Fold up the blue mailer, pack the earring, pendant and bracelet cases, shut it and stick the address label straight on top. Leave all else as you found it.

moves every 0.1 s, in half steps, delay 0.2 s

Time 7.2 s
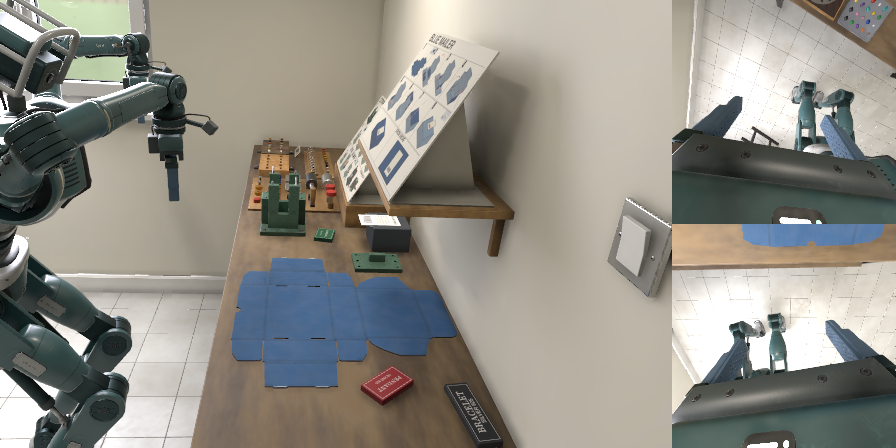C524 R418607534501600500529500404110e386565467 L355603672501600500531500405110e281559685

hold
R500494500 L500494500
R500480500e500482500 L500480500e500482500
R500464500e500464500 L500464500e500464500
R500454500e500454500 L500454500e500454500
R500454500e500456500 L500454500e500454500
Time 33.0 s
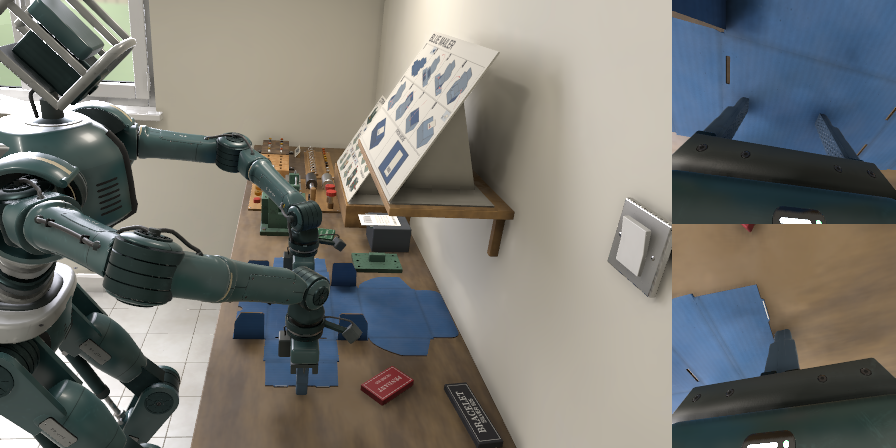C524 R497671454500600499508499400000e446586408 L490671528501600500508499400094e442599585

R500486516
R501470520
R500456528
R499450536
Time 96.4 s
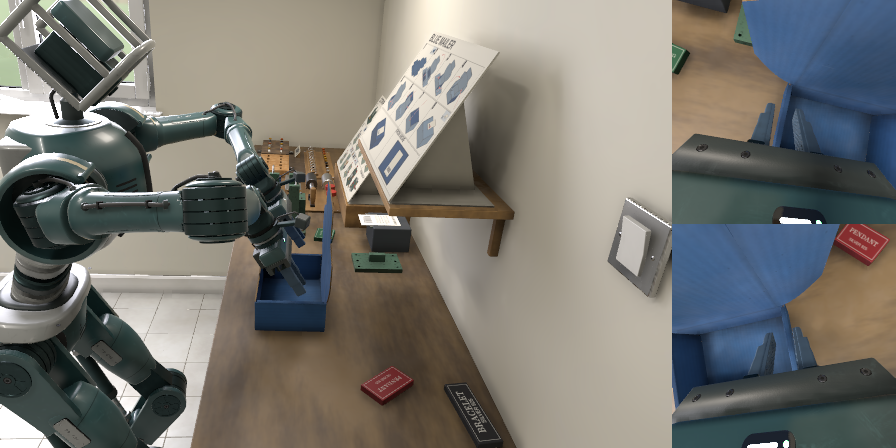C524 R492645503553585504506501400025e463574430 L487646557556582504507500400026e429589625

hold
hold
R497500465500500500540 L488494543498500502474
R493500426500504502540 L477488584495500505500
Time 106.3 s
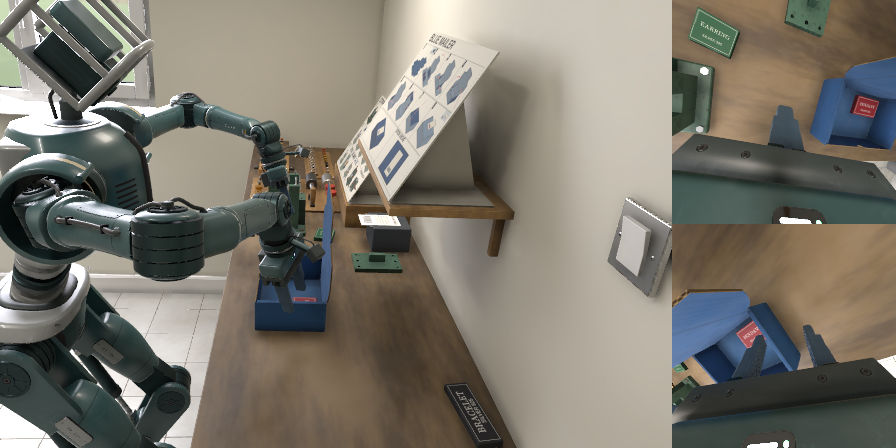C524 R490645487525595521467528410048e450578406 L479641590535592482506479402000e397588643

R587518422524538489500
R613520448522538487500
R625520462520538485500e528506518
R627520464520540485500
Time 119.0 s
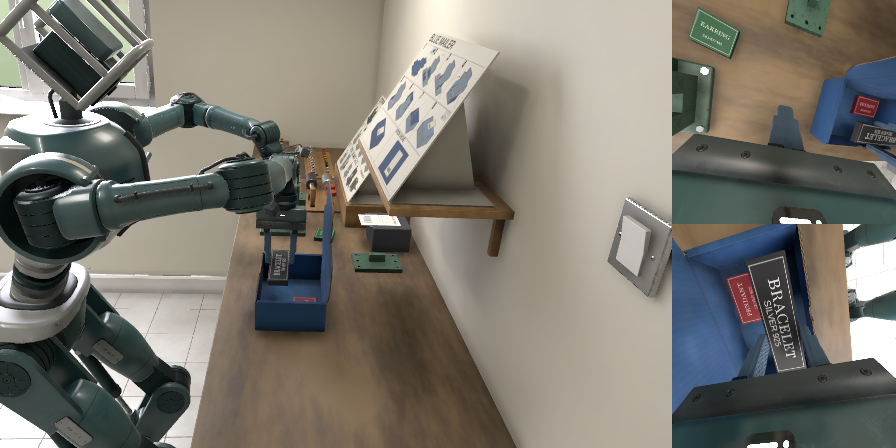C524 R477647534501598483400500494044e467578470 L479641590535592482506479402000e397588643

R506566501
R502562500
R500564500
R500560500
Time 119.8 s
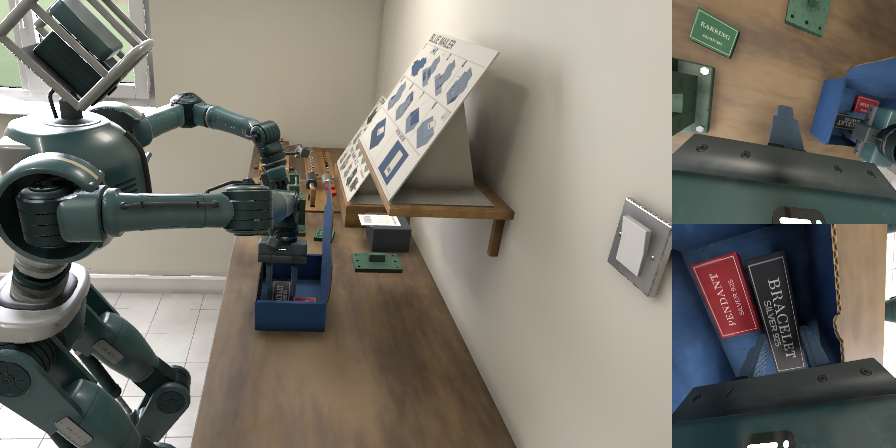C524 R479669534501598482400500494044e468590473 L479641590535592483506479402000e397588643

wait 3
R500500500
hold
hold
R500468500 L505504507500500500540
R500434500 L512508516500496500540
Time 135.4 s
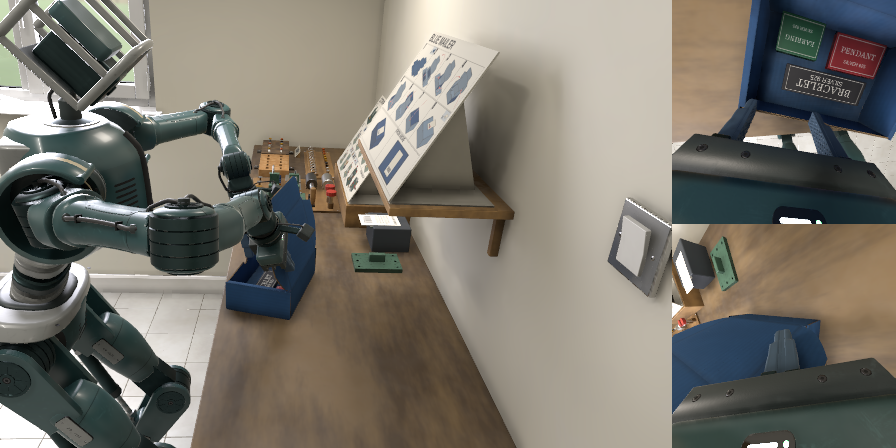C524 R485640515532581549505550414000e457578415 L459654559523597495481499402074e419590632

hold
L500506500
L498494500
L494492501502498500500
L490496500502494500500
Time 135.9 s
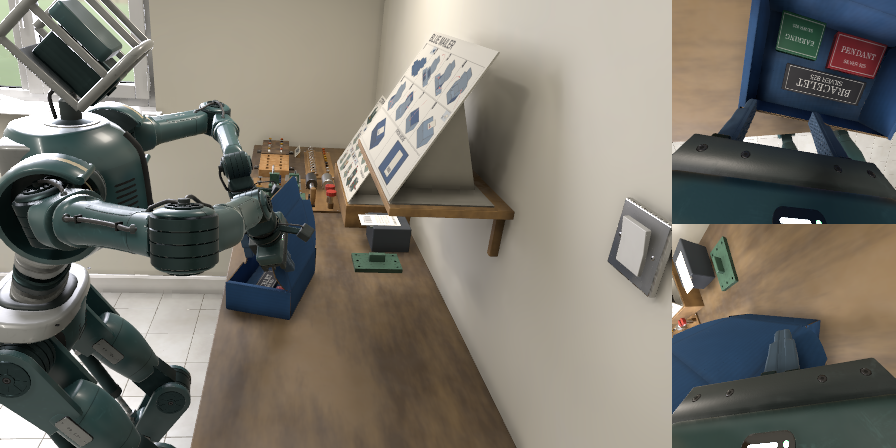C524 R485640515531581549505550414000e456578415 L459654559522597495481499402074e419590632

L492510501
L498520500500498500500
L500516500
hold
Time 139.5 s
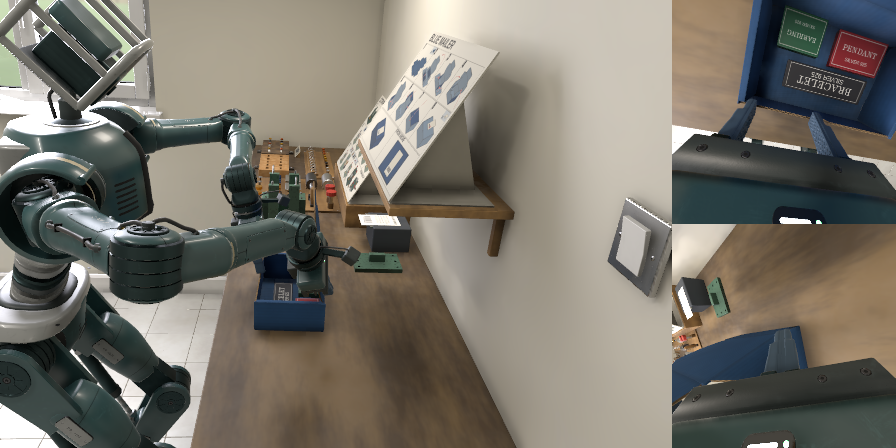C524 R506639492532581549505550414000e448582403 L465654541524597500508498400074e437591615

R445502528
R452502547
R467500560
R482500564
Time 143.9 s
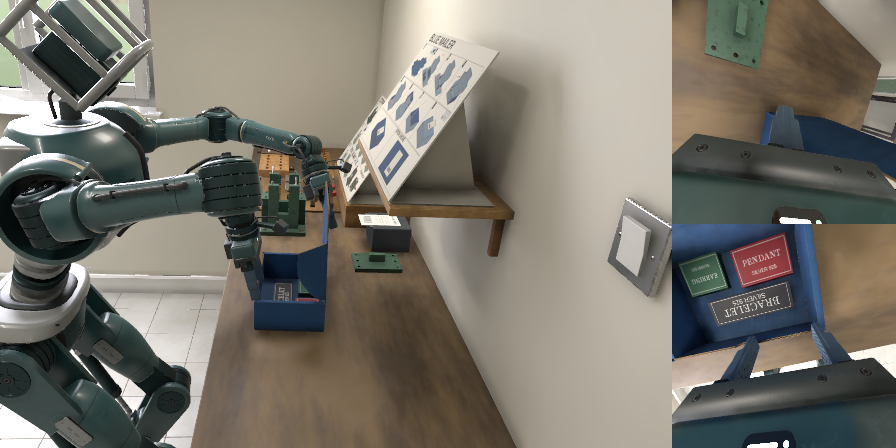C524 R468654514523597501505500400074e466571445 L505640568537581455505450414000e421594631

L449502478
L449502464
L459502447
L474500433
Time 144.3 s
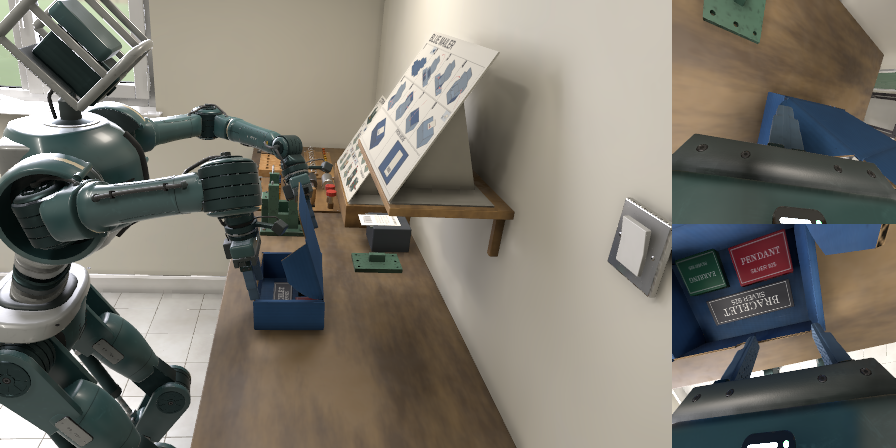C524 R467654514523597501505500400074e466571445 L494640565538581455505450413000e413594636

L492500432500502502500
L506500436e543492472
L521500440
L536500447
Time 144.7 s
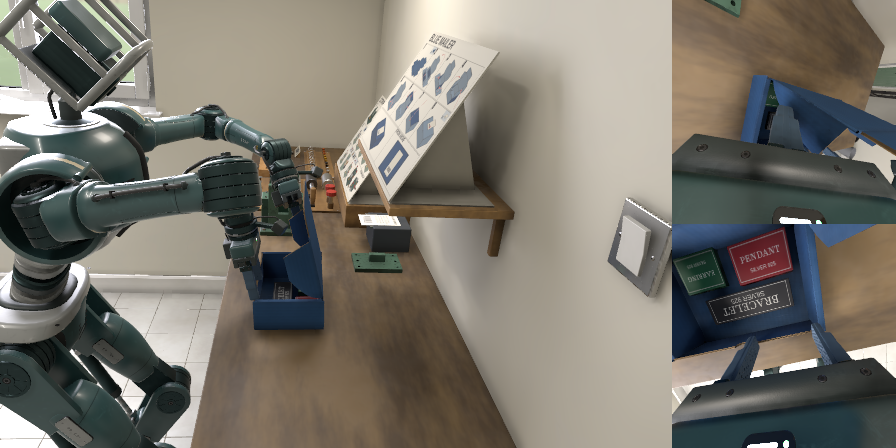C524 R468654514523597501505500400074e466571445 L489640553537581455505450413000e416593634

L546502462
L544500474500500500500
L503490480510500501500
L463472480519500505500
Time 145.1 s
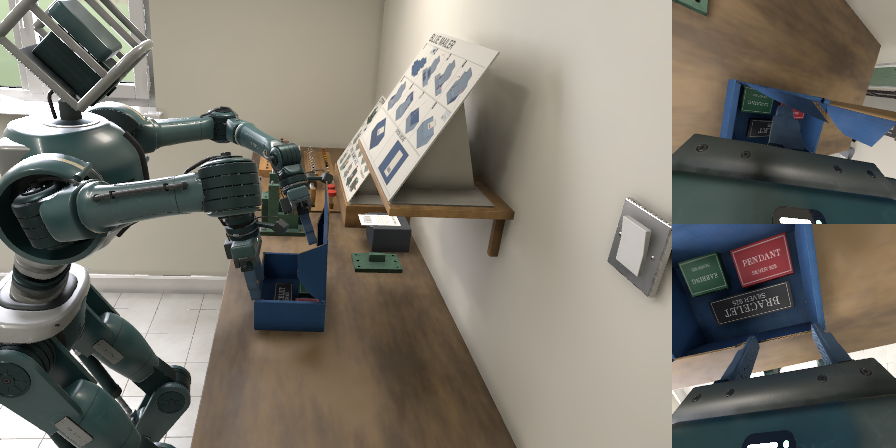C524 R468654514524597501505500400074e466571445 L496640543537582455505450413000e426593627

L462434482531502507500
L490398486541502510500
L508374489547502511500e545394418
L515372492545502511500e536394408
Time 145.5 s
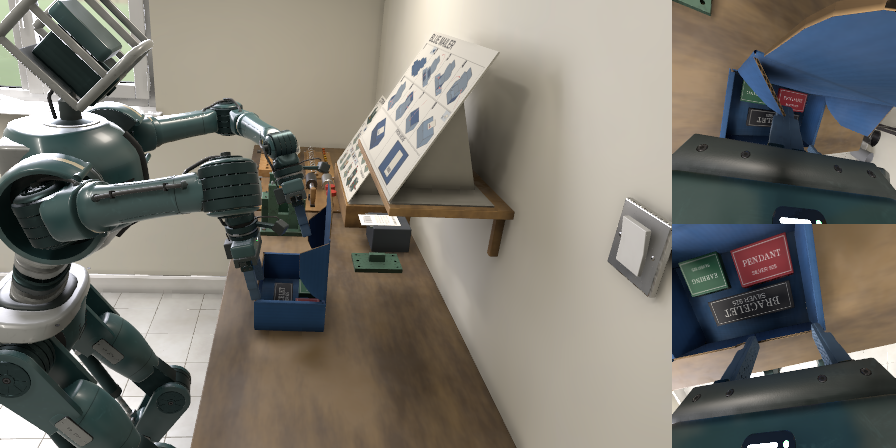C524 R468654514524597501505500400074e466571445 L491631539533589470505466406000e431586622

L521374497537502510500e521410414
L526386500527502508500e512430423
L542436504
L554488506504500501500
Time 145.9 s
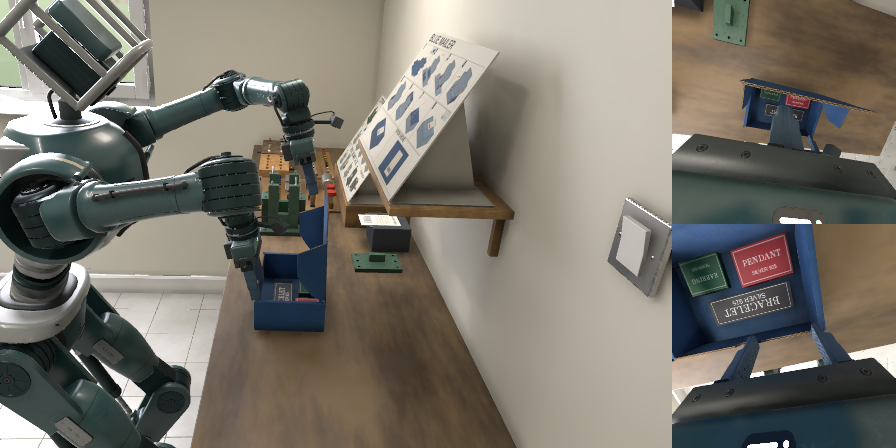C524 R468654514524597501505500400074e466571445 L495604538527596498506496400000e438565604

L540514506
hold
hold
L502502500
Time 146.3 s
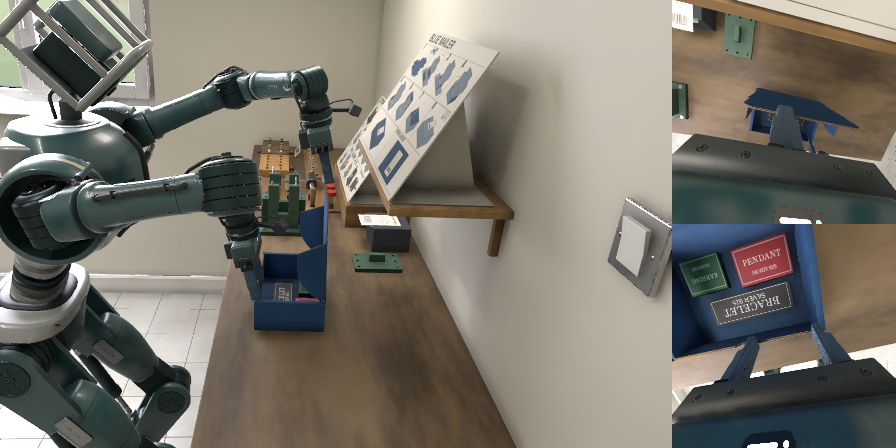C524 R468654514524597501505500400074e466571445 L503600538525597501505500400000e441561595

hold
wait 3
L498522500
L492540499
L486534500
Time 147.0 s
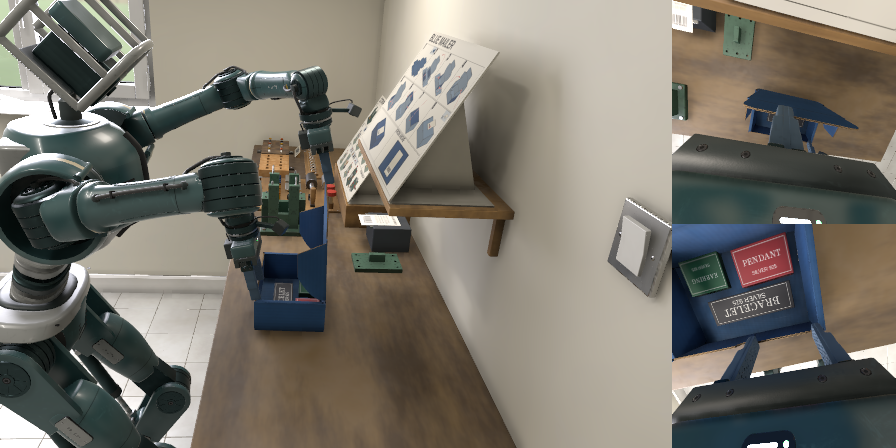C524 R468654514524597501505500400074e466571445 L503600538526597501505500400000e441561595

L480526499
L472526498
L464530499
L458540498
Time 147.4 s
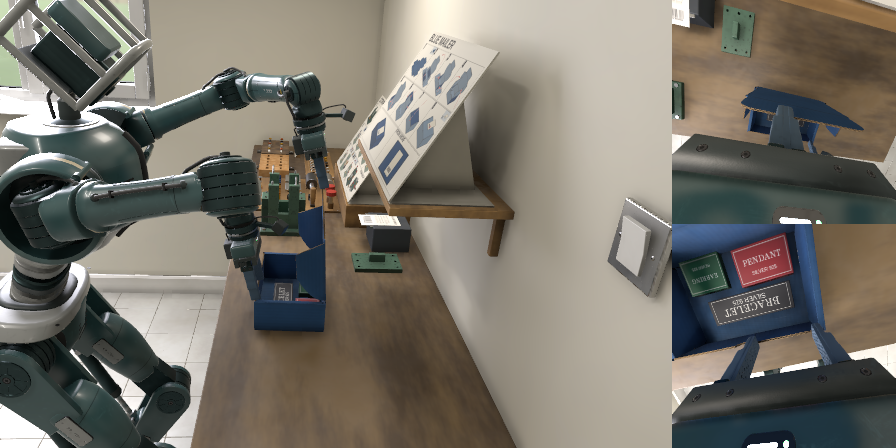C524 R468654514524597501505500400074e466571445 L499603538527596501506500400000e440563598

L460552498
L468570499501500504500
L480580499
L492574499
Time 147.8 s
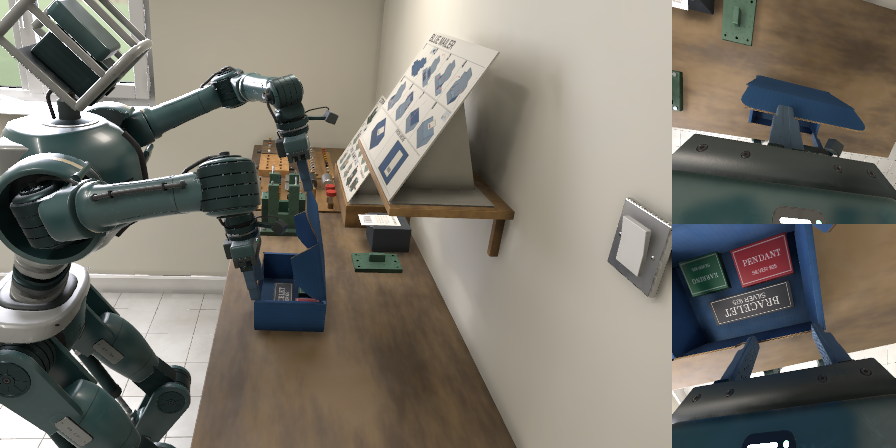C524 R468654514524597501505500400074e466571445 L490606538528596501506499400000e438563603

L500566500
L510556501
R500512500 L514544502
R498500500 L510514501
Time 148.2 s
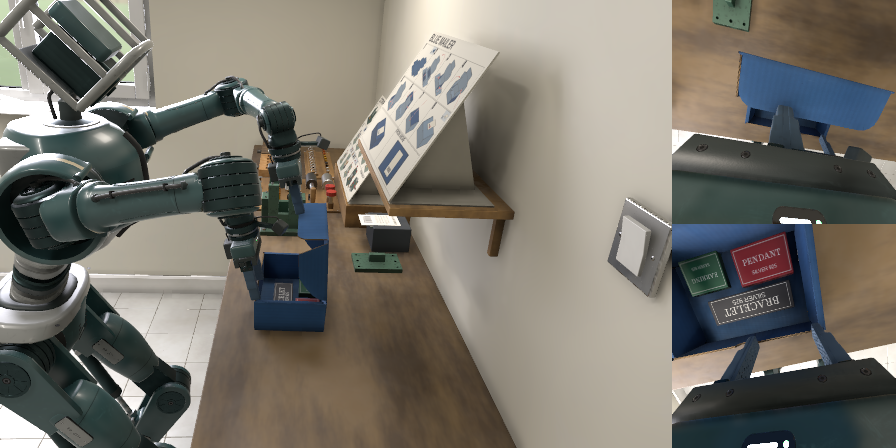C524 R468654514524597501505500400074e466571445 L487620537526597501505500400000e439569605

R495486493502500502460 L504484501500496500500
R498478473504500499460 L500460500492472499500e494474497
R503478450509500495460 L500450500484446498516
R508480430509500495460 L506446501478428497500
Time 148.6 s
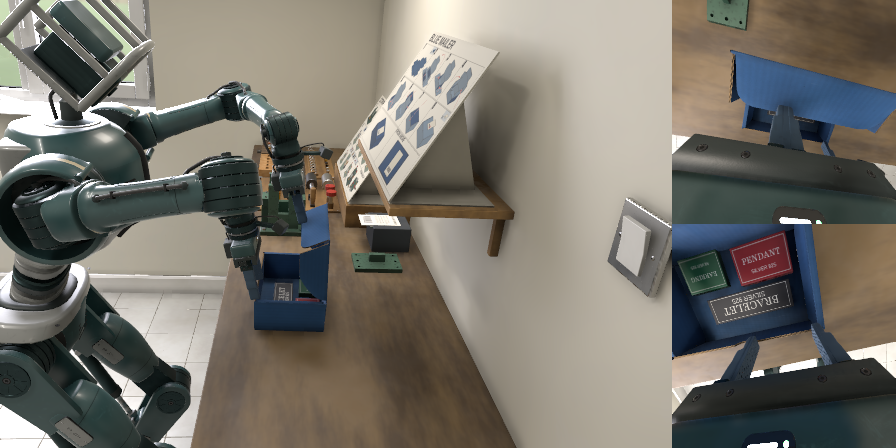C524 R467653514522597501505500400071e466570444 L489623538526597501506500400000e440571605

R514478419509500495460 L512450498478420497532
R525478415509502495460 L521452495476416496500
R535480416511502496465e437508392 L526460488476414496531
R540484421511500496500e434514403 L536478479476416496500
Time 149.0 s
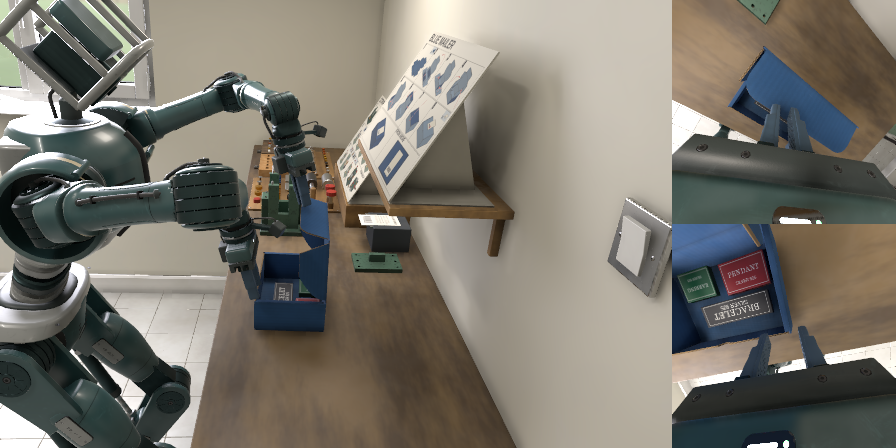C524 R469648500526596507505506400035e460569425 L490612538527596500552486416017e438565604

R544484422509500495500e432520413 L539496471477416494525
R548484422509502495500 L534506473477416494500
R547484426509502495500 L525506480477420494500
R538488437509502495500 L516504490484450498500
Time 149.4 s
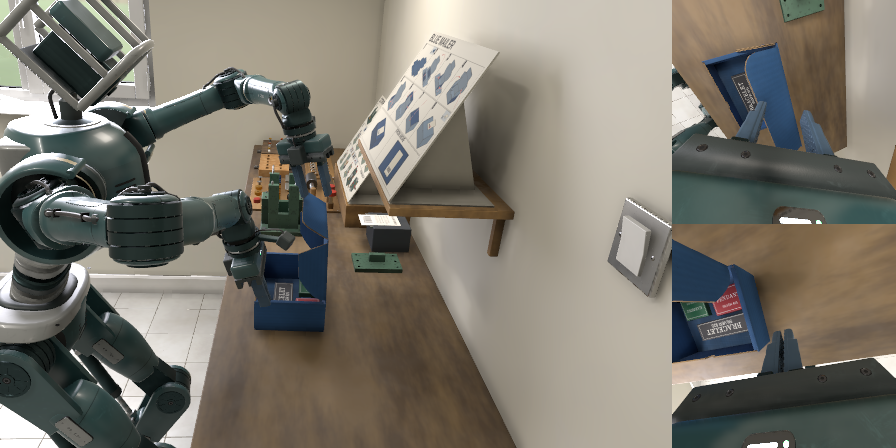C524 R478643482529595514505514401000e445572403 L497607533529596501590473465053e440562597

R529492454507500495500 L505502497
R516496474505500497500 L500502500500498500500
hold
hold
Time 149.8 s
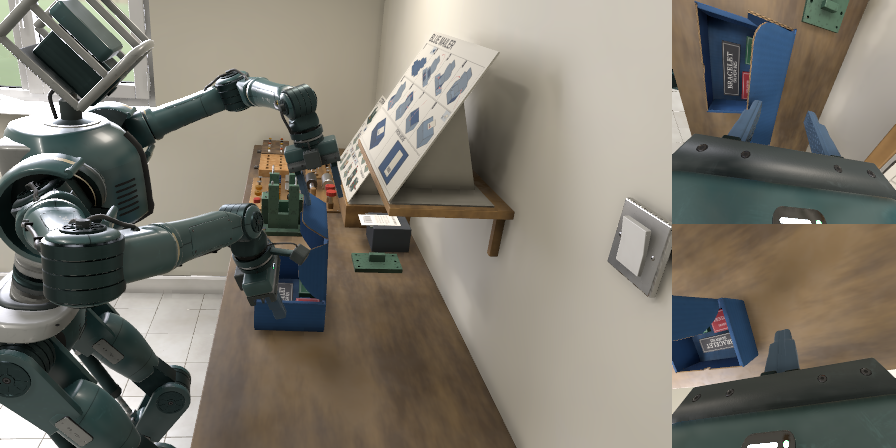C524 R486641469532592520504520402000e433578392 L500607530531595501595469505060e442562593

hold
R500500500
hold
R500498500
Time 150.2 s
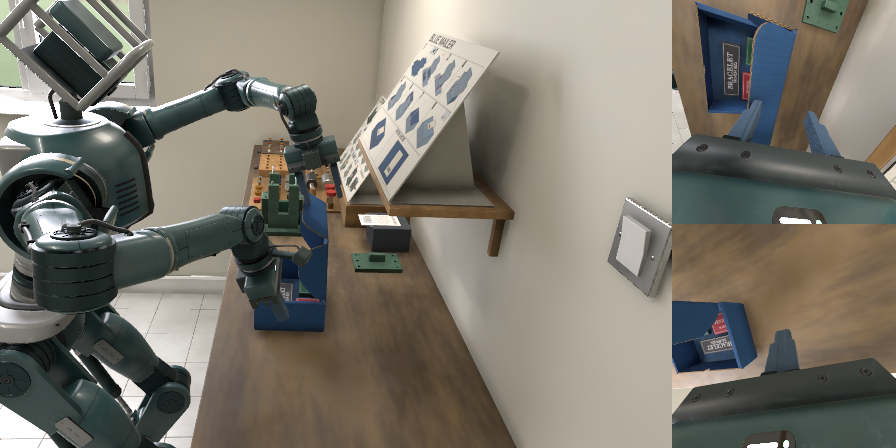C524 R486640467533592521504521402000e432578391 L500608530531595502595469504060e442562593

hold
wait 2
L494518501498500514500
L486538502498502528500
L466552499499502534500
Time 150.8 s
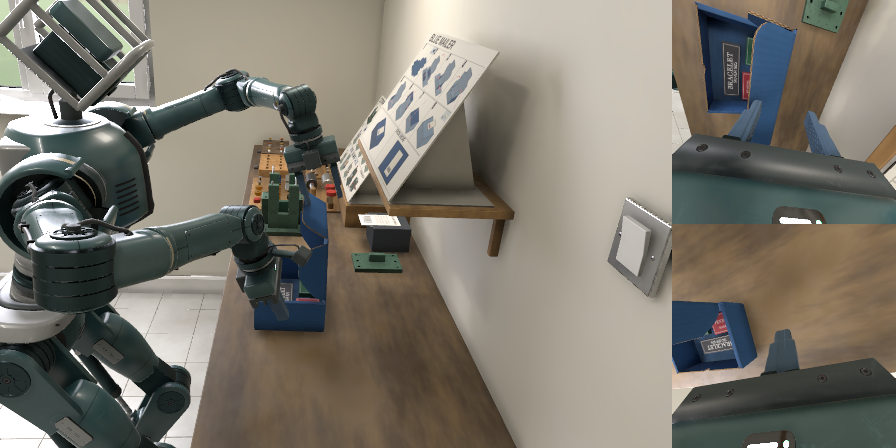C524 R486640467533592521504521402000e432578391 L500608530531595502595469504060e442562593

L446556498499500534500
L444560498498500526500
L452566499499500518500e504526513
L464568499500500510500
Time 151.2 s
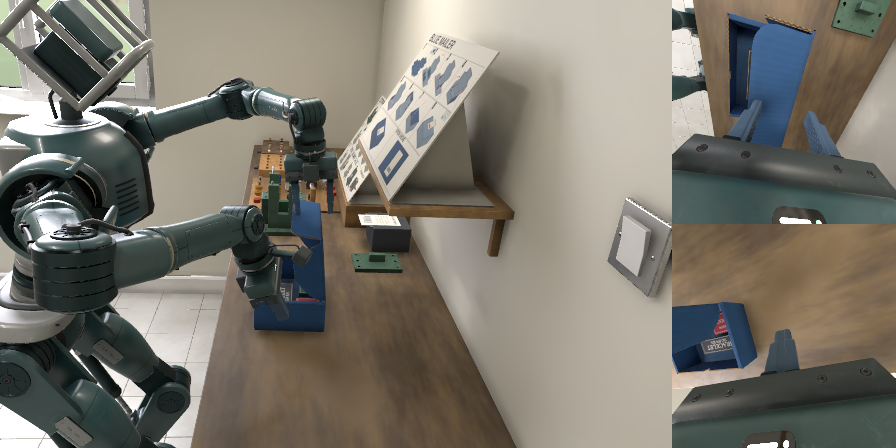C524 R486640467533592521504521402000e432578391 L493617531509600501600491504060e444568592

L470568500500500502500
L472566500501500492500
L472564500502500484500
L472566500504500474500
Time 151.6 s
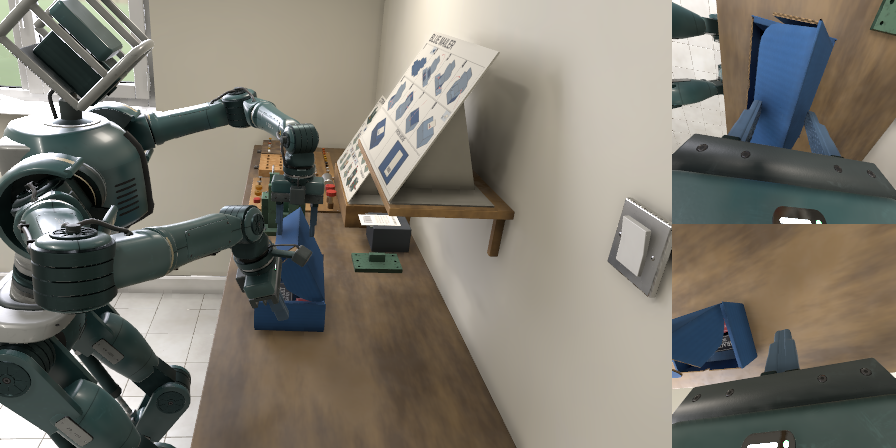C524 R486640467533592521504521402000e432578391 L484631530500600500600500504060e445573596

L482560501503500466500
L488550502504500462500
L488544502503500466500
L490534500
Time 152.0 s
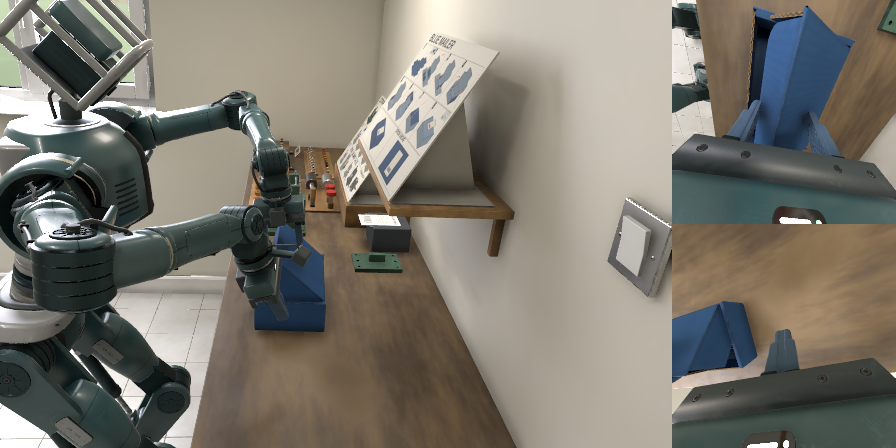C524 R486640467533592521504521402000e432578391 L479642530519598501598481504062e443576600

L492526501499500504500
L492522501499500520500
L488520500498500530500
L486520500499500534500
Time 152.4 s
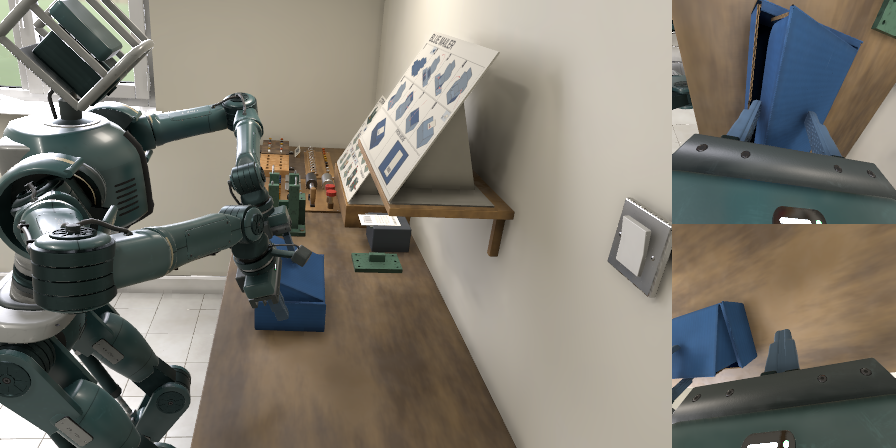C524 R486640467533592521504521402000e432578391 L476649530532595501595468504062e443577601

L488520498499500536500
L492522499498500530500
L496520499498500524500
L498500500500500516500
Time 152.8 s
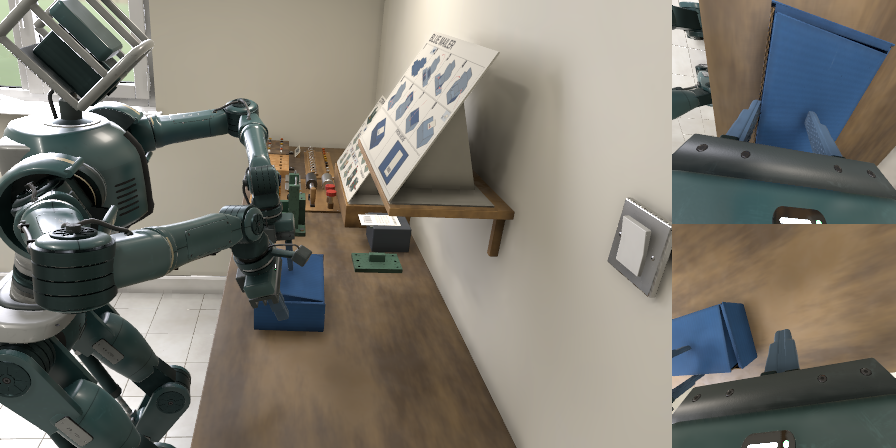C524 R486640467533592521504521402000e432578391 L473653530511599501599489504063e444581600

L500470500e498480498
L502440498
L500428498
L500452500
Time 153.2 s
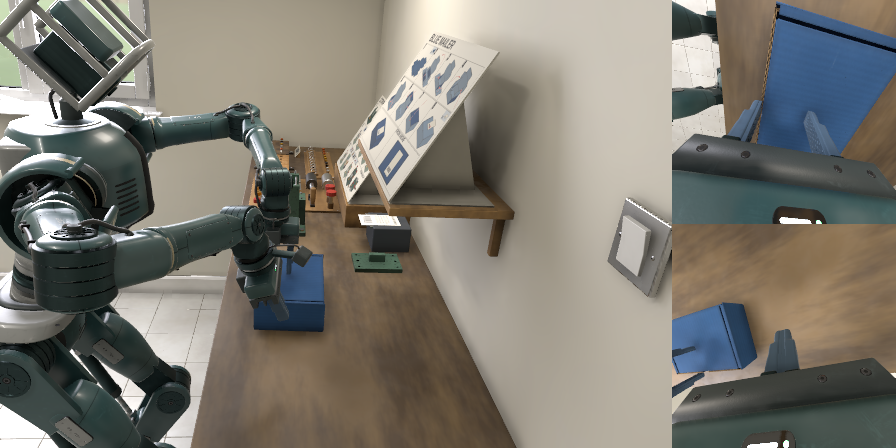C524 R487640467533592521504521402000e432578391 L473652530500600500600500504060e445582599

L500482500
hold
hold
L518502529501500496494
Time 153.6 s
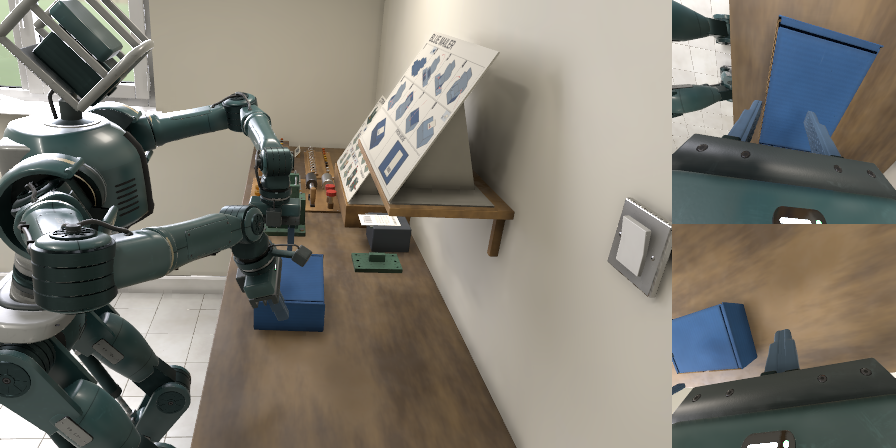C524 R486640467533592521504521402000e432578391 L473642530500600500600500504060e444577600

L537504562500500490500
R500500502 L551506591499498478500
L557508604501498464500
L561506608504498458500
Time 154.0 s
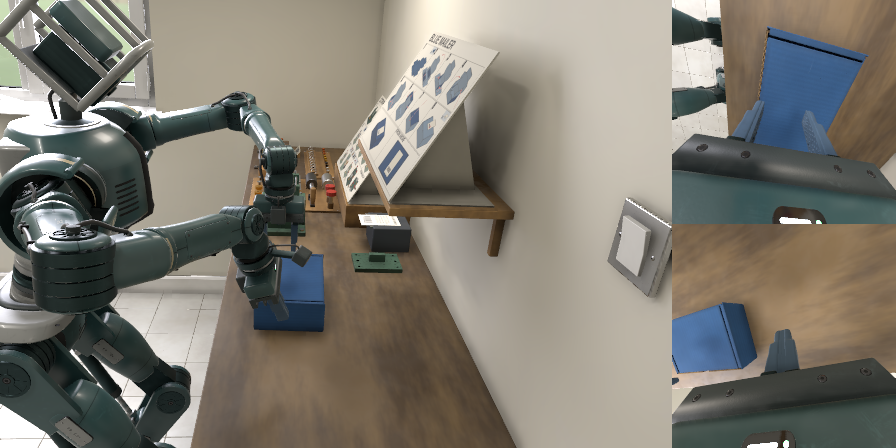C524 R486640467533592521504521402000e432578391 L477642536504600500600496504054e442577604

L562506610505498456500
L562506610503498456500
L560506610503498456500e438516563
L562506612505496456500
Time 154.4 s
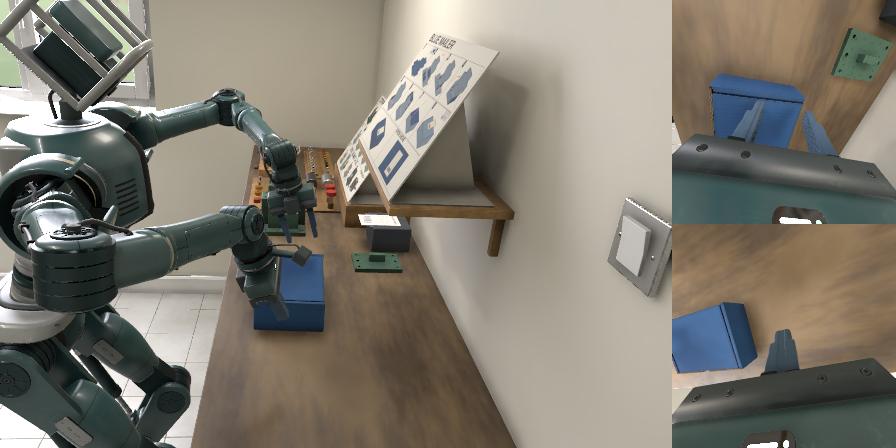C524 R486640468533592521504521402000e432578391 L490643559532595502595468505054e431578620

L562506610505496456500
L562508610505498456500
L564506613505498454500
L562504610505496456500
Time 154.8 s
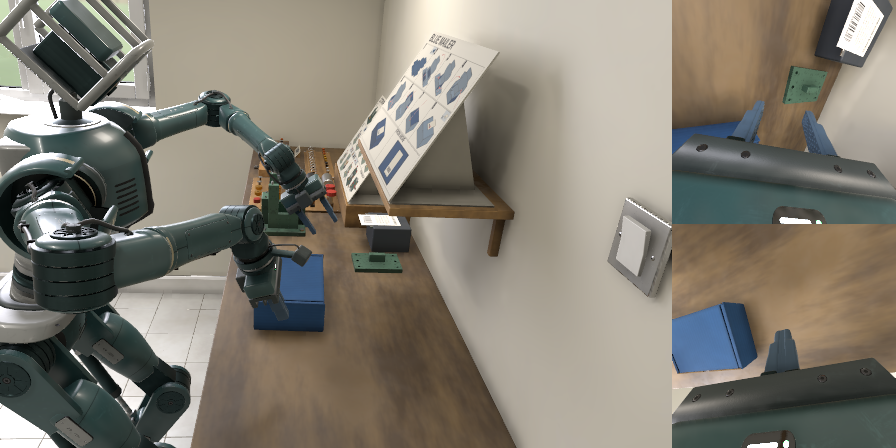C524 R486640468533592521504521402000e432578391 L503645582560580504579440506054e418583632

L561504608504496458500
L551502591504498470500
L538504570503500482500e493512503
L523498536
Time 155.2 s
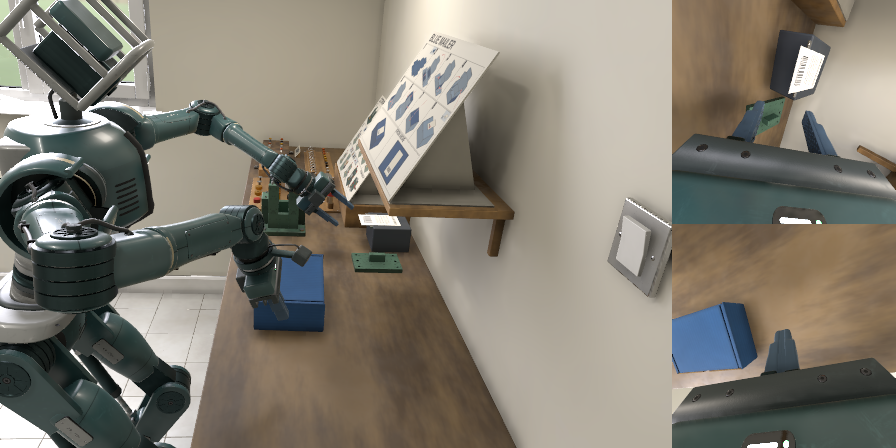C524 R486640468533592521504521402000e432578391 L517646605582557507557418505054e409592638

hold
hold
hold
hold
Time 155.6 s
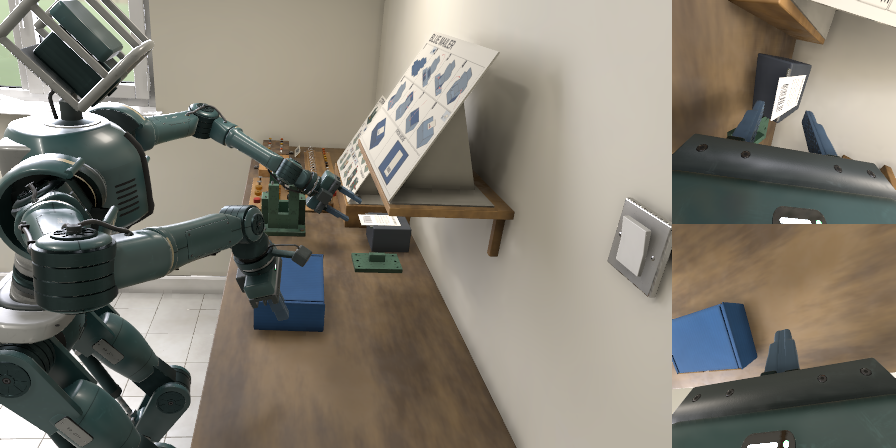C524 R486640468533592521504521402000e432578391 L522646615586550508550414504054e409593639

hold
L500500498
hold
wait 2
L518510501500500500492
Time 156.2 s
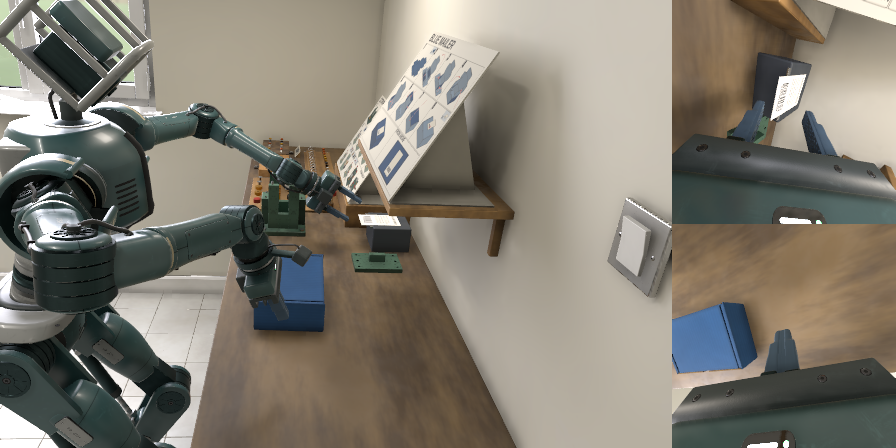C524 R486640468533592521504521402000e432578391 L522646614586550508550414504054e409593638

L538518504
L546524505
L540522504500502498500
L524512504
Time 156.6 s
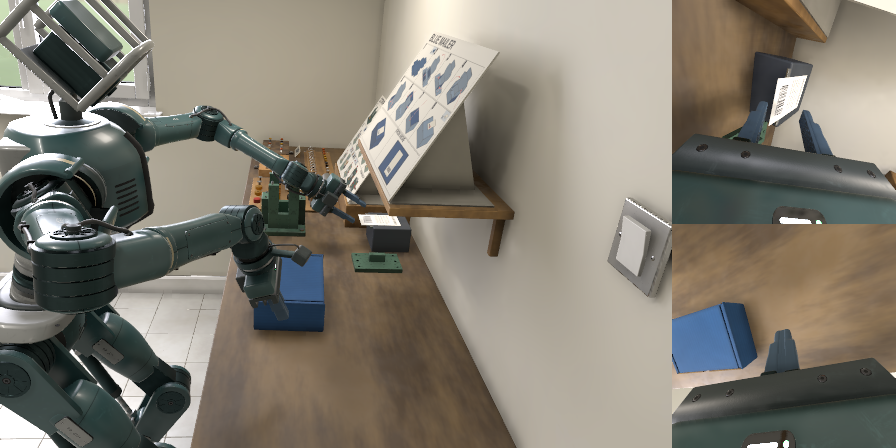C524 R486640468533592521504521402000e432578391 L528649614586550508550414504046e412594637

L508504501500500500500
hold
L500498500500500500460
L500500500500500500460
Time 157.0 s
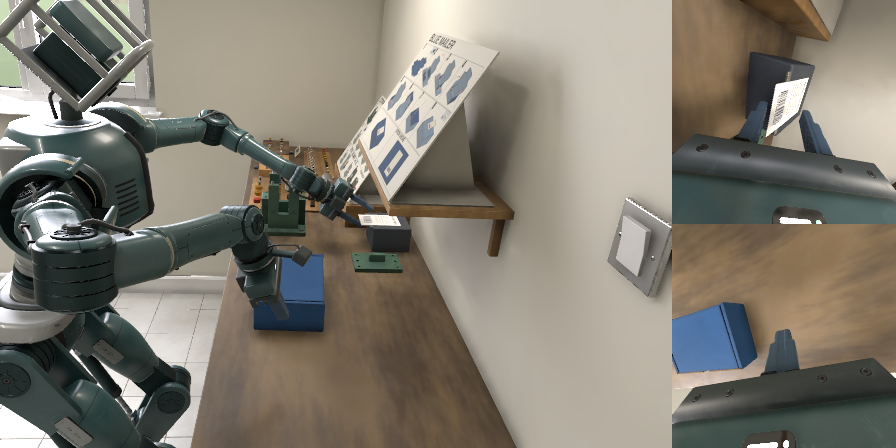C524 R486640468533592521504521402000e432578391 L532651615586550507550413504046e417596634

L500500502500500500460
L500500500500500500465
hold
hold
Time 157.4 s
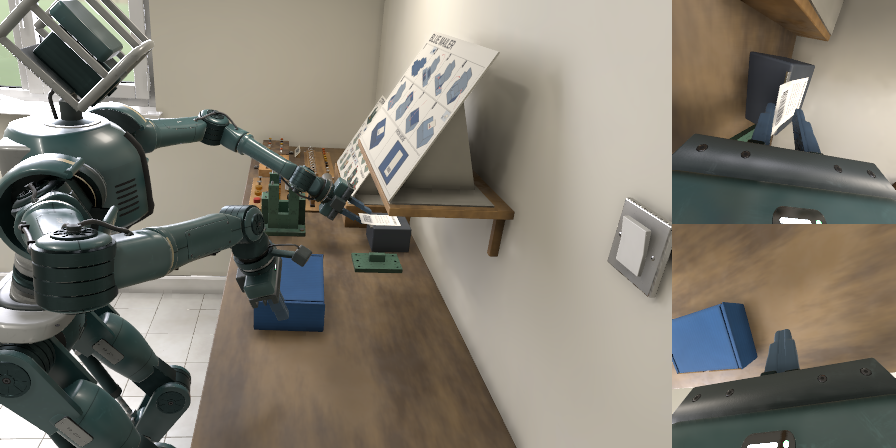C524 R486640468533592521504521402000e432578391 L532651615586550507550413504021e417596634

hold
hold
hold
hold
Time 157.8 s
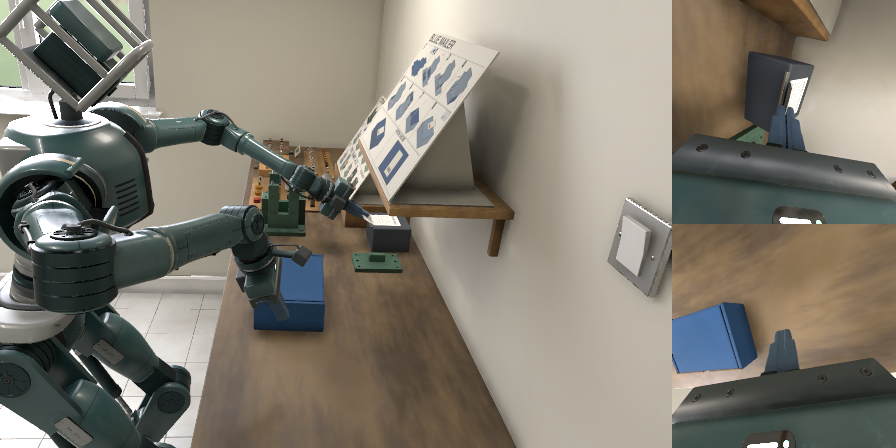C524 R486640468533592521504521402000e432578391 L532651615586550507550413504000e417596634

R503502509497528506528 L500488500
R508502517494556513500e555462549 L504472501
R510502526493568517500 L514452500
R510502528493570519500 L520436499
